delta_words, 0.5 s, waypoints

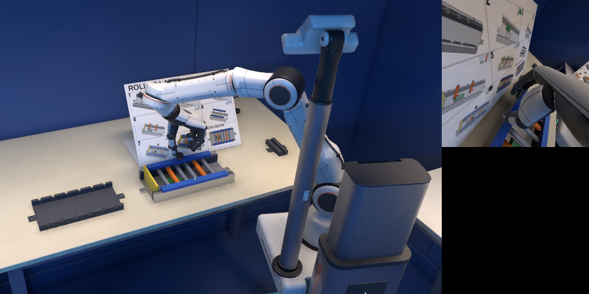R -63 981 1474, -1 100 0, 76 1 65, 50, tips 26 28 177, 33 99 178, 9 99 177, -14 57 94, -31 55 85. Base. Camera 1054, 4 55 84, 100 -7 0

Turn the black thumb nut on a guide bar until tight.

R right 5 down 1 near 39 tipaway 0 close 6t495506499r500500499l501501500 B500500500
